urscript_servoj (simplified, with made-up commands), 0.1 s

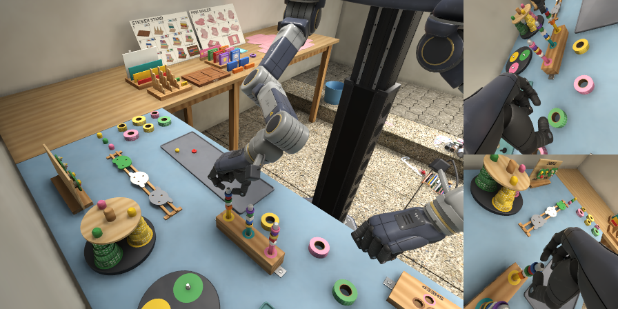R joints -19 64 -49 43 6 -110 109, 583 -8 942, 2 -3 -100, 38 -92 3, 10, tips 18 29 106, 18 63 108, 6 45 65, -10 41 57, -22 41 52. L joints 80 63 -84 90 89 -67 -45, 471 320 942, 1 -2 -100, -66 75 -2, 11, tips 18 -29 106, 17 -65 108, 7 -44 74, -10 -40 66, -22 -39 60. Torso joints 630. Base. Camera 907 356 1444, -53 -58 -62, -74 67 0
right: servoj([-0.3238, 1.1214, -0.8529, 0.7428, 0.1110, -1.9168, 1.9015])
right: rq_move(228)
right: set_thumb([0.018, 0.029, 0.106])
right: set_index([0.018, 0.063, 0.108])
right: set_middle([0.006, 0.045, 0.065])
right: set_ring([-0.010, 0.041, 0.057])
right: set_little([-0.022, 0.041, 0.052])
left: servoj([1.3892, 1.0937, -1.4665, 1.5716, 1.5487, -1.1644, -0.7885])
left: rq_move(227)
left: set_thumb([0.018, -0.029, 0.106])
left: set_index([0.017, -0.065, 0.108])
left: set_middle([0.007, -0.044, 0.074])
left: set_ring([-0.010, -0.040, 0.066])
left: set_little([-0.022, -0.039, 0.060])
set_torso([0.630])
set_base([0.000, 0.000, 0.0000])

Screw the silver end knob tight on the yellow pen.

right: servoj([-0.3044, 1.1077, -0.8664, 0.7843, 0.1075, -1.9078, 1.8656])
right: rq_move(232)
right: set_thumb([0.018, 0.030, 0.106])
right: set_index([0.018, 0.064, 0.108])
right: set_middle([0.006, 0.044, 0.072])
right: set_ring([-0.010, 0.041, 0.063])
right: set_little([-0.021, 0.039, 0.056])
left: rq_move(226)
left: set_index([0.018, -0.065, 0.108])
left: set_little([-0.021, -0.039, 0.060])
set_base([0.000, 0.000, 0.0001])
